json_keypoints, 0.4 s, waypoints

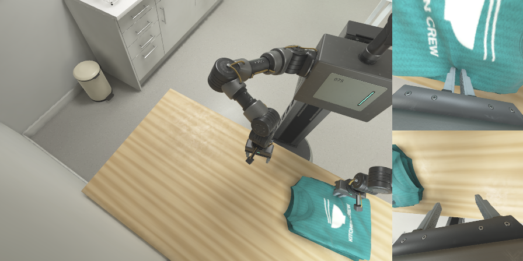R 476 -249 972, 0 17 -98, 1 -98 -17, 80. L 451 177 840, 0 0 -100, 0 -100 0, 12. Base. Camera 911 -365 1937, -42 -19 -89, -39 92 -1
{"right": {"points": [476.6, -270.0, 1089.9, 476.1, -199.9, 980.5, 476.8, -298.2, 963.1]}, "left": {"points": [450.6, 176.3, 960.4, 450.7, 160.5, 840.3, 450.6, 193.0, 840.5]}, "base": [0.0, 0.0, 0.000]}

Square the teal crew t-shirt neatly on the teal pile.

{"right": {"points": [477.4, -270.0, 1089.7, 476.8, -199.9, 980.3, 477.5, -298.2, 962.8]}, "left": {"points": [449.9, 173.9, 973.8, 450.2, 159.9, 853.8, 450.1, 187.6, 853.8]}, "base": [0.2, 0.0, 0.000]}
